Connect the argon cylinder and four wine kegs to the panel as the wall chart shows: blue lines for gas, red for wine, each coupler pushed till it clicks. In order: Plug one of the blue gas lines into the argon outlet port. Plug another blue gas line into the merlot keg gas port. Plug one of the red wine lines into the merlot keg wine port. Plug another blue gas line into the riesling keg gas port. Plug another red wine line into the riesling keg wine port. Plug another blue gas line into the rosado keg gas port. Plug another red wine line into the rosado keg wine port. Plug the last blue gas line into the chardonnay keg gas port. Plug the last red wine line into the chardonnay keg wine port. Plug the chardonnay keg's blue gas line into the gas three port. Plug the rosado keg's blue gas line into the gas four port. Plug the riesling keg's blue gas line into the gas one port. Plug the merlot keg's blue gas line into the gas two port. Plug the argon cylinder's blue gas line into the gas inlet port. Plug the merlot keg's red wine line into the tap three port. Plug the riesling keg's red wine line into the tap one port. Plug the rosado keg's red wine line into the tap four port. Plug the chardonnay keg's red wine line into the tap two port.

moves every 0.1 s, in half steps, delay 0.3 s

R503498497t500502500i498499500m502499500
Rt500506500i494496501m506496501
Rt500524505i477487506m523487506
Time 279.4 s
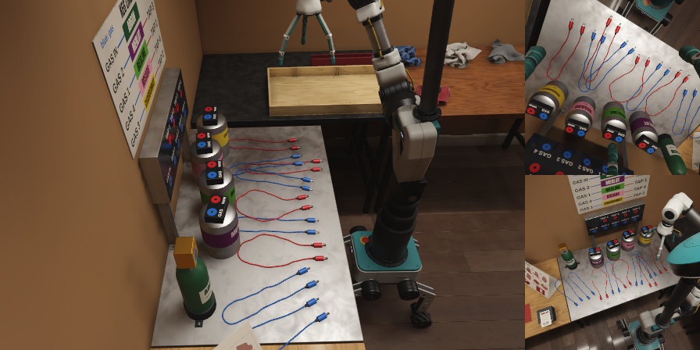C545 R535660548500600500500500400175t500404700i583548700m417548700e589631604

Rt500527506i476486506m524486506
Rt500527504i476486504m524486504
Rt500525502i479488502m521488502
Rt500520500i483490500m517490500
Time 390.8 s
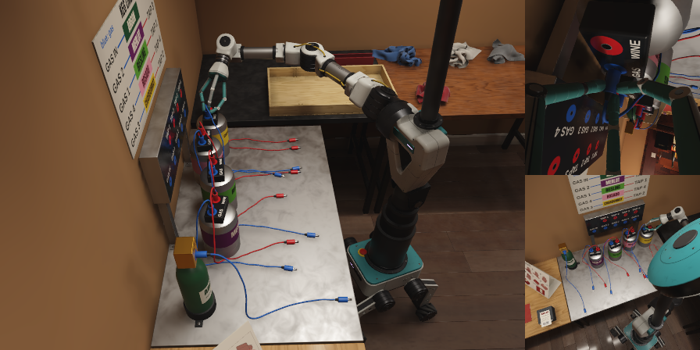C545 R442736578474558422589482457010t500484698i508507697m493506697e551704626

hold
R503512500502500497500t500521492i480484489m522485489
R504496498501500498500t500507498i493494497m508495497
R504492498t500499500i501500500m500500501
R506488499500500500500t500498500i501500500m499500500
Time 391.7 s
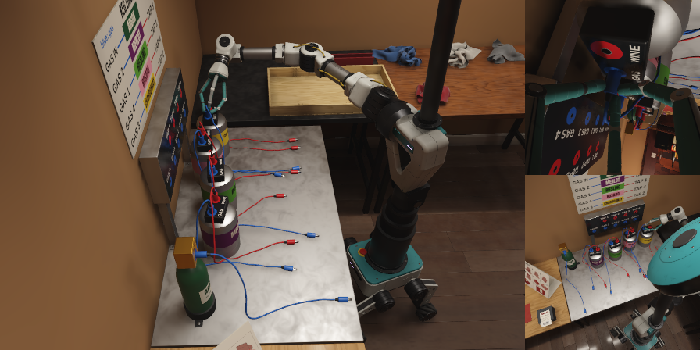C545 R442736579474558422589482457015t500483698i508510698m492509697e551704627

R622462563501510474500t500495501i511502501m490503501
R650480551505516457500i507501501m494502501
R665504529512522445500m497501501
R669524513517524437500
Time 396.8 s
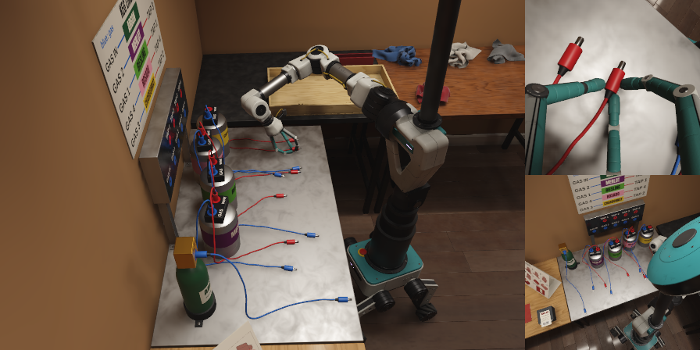C545 R530795584552585508515500401014t500484699i513509699m494507697e560710632

Ri486483493m512487494
hold
Ri487482493
hold
Ri487481492m511486494
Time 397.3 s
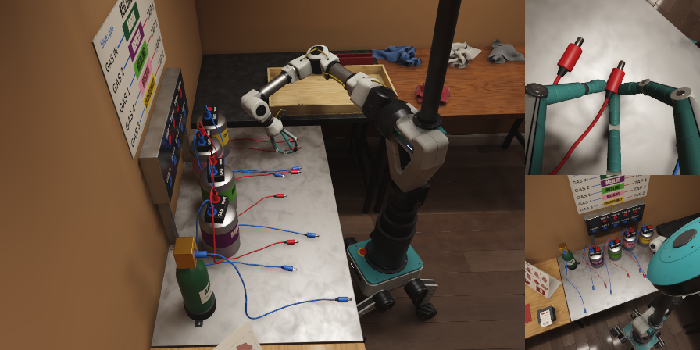C545 R530795584553585508515500401010t500485698i508509698m495506696e560710632

R504500501
R504488501
R502468501498500503500i488481492m510486494
R500432503497498515500t500517495i492483494m506488496
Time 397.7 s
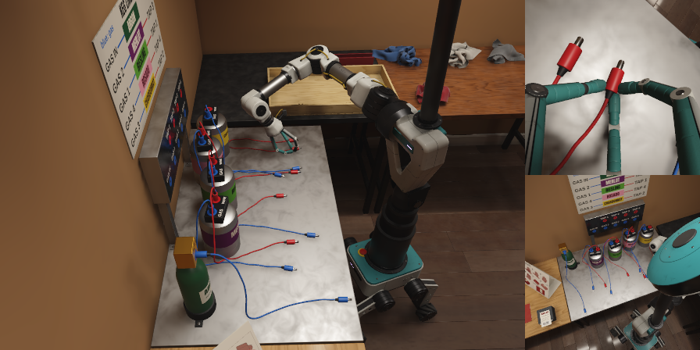C545 R530795584553585508515500401010t500485698i509508698m495506696e560710632

R495400507494494530500t500515496i495486496m501491498
R493380514489482548500
R486374520484470562500i495487496
R476374527478458567500t500518494m501491498
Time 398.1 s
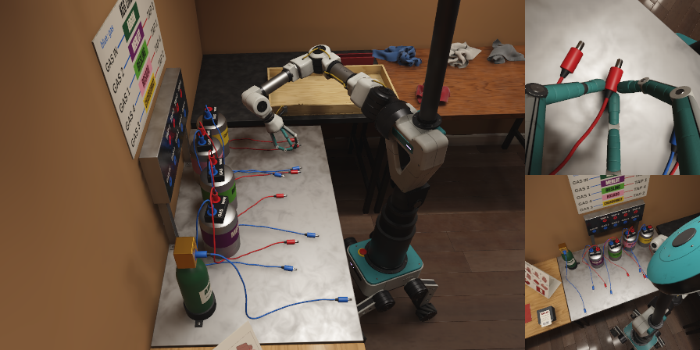C545 R530789585549587508516500401011t500483699i510507698m495505696e562711634

R466376535474450569500
R453382543469444566500t500519494i494486496m502490498
R441386549464440563500t500521493i492484495m504488497e600546518
R430392556459436559500t500522492i490483493m507487495
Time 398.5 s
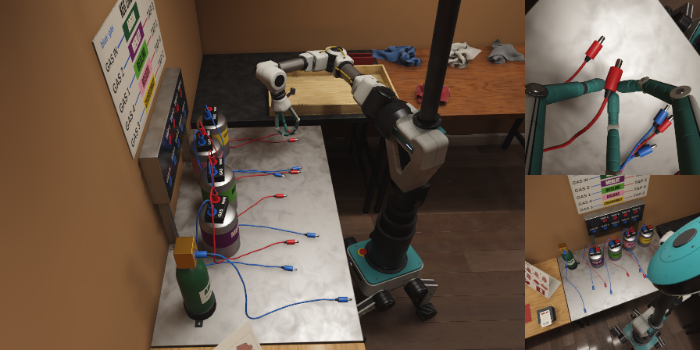C545 R524771588517599503533498406011t500483699i510507698m494505696e578715640

R417398559455434554500i480488490m515490492
R406406561452434547500i480488491
R396412562451434542500m514490493
R384420561450438536500
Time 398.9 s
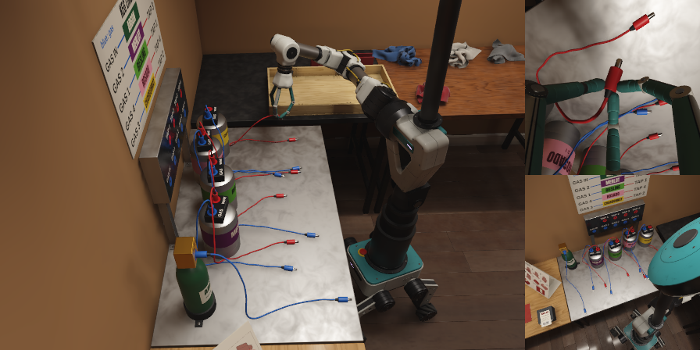C545 R511751595483596478567495426010t500484699i509507698m495505696e595723643

R376424560449446531500
R364430552452462527500
R356436546454480524500
R349446531456494521500
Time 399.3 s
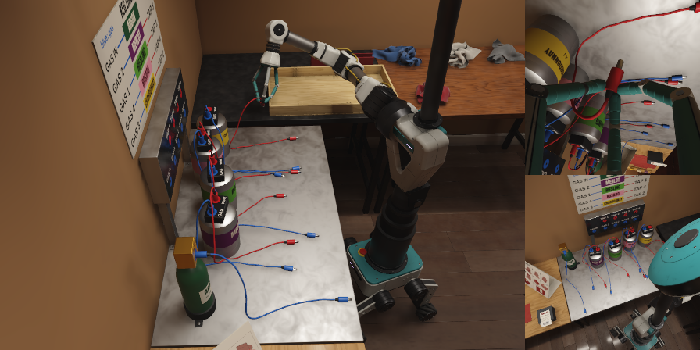C545 R495738602478583449587494452010t500485699i508508697m496506696e591722643

R344454514461500517500
R343470484471504514500
R351482452479504510500
R376496426488504506500
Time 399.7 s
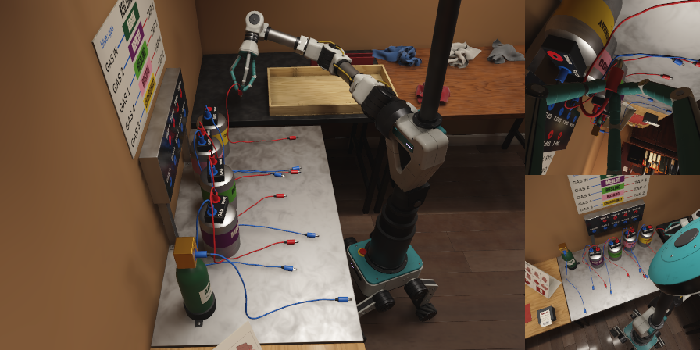C545 R468727608477562425594493466010t500485699i508508697m496506696e568709636

R407506413e422486444
R444510422
R471508441t500515496i489490496m507492497
R488502465
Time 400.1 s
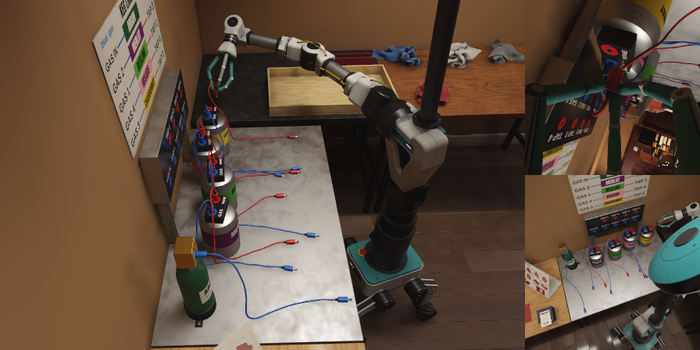C545 R446725599474553420594494465010t500485699i508508697m496506696e550703625

Ri489489495
hold
hold
R505498496
